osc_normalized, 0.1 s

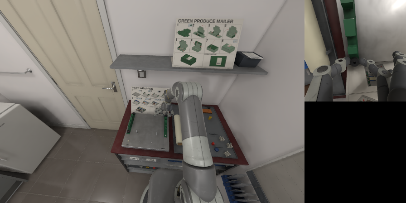R 687 93 66, -2 2 -100, 14 99 2, 24, tips 0 -26 175, 30 111 168, 0 21 177, -30 112 167. Base. Camera 22 166 892, 72 7 -69, 10 -99 0

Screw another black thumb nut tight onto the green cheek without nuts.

[-0.002, -0.005, 0.000, 0.002, 0.001, 0.290, 0.67, 0.000, 0.000, 0.000, 0.000, 0.000, 0.000, 0.000, 0.000, 0.000, 0.000, 0.000, 0.000, 0.000, 0.000, 0.000]
